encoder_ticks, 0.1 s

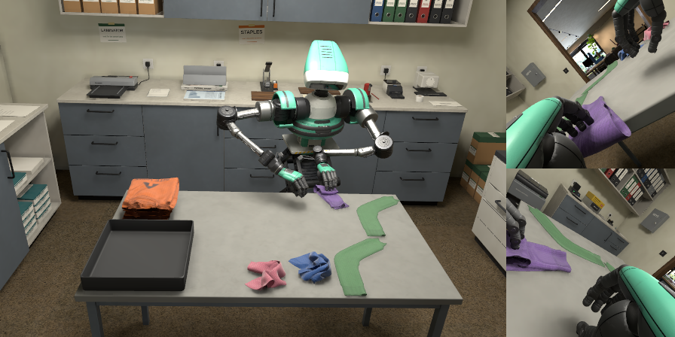R joints 87 87 -98 116 127 -21 -54, 487 -243 55, 26 28 -93, 62 69 38, 21, tips 15 29 124, 21 65 125, 4 65 125, -13 65 122, -28 68 110. L joints 74 12 -112 121 -11 -107 106, 386 -74 7, 55 -4 -84, -83 6 -55, 61, tips 15 -11 124, 21 -87 125, 4 -86 125, -12 -84 122, -27 -85 109. Torso joints 216. Base. Camera 2092 -903 1012, -87 23 -44, 25 97 3
3041,3036,936,3365,3491,1813,1438,21,15,29,124,21,65,125,4,65,125,-13,65,122,-28,68,110,2890,2186,777,3422,1919,828,3254,61,15,-11,124,21,-87,125,4,-86,125,-12,-84,122,-27,-85,109,216,0,0,2048

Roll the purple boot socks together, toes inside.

3040,3035,936,3363,3493,1813,1435,21,15,30,124,21,65,126,4,65,126,-13,65,122,-28,67,109,2874,2184,760,3404,1858,824,3256,53,15,-14,124,21,-82,125,4,-81,125,-12,-80,122,-27,-82,109,216,0,0,2048
